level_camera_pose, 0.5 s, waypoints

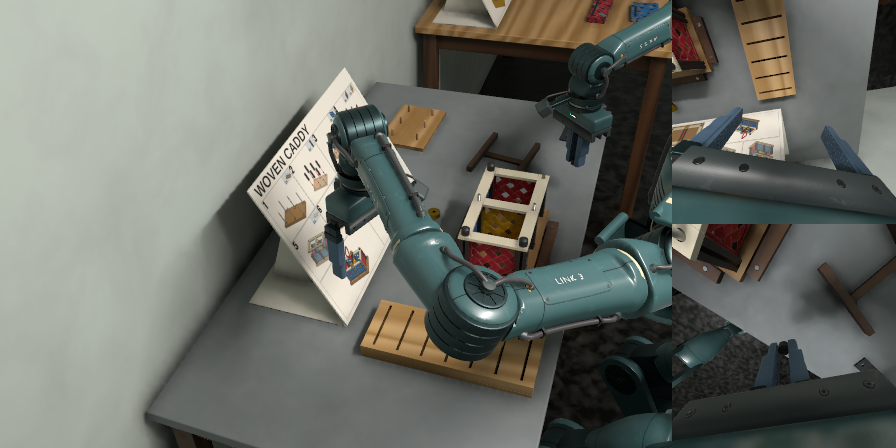R 416 876 1229, 0 100 0, -46 0 89, 13. L -9 739 837, 0 100 0, -70 0 -72, 110. Base. Camera 954, -5 63 77, 100 8 0
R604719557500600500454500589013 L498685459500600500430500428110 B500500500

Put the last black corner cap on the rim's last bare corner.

R589700541500600500442500581000
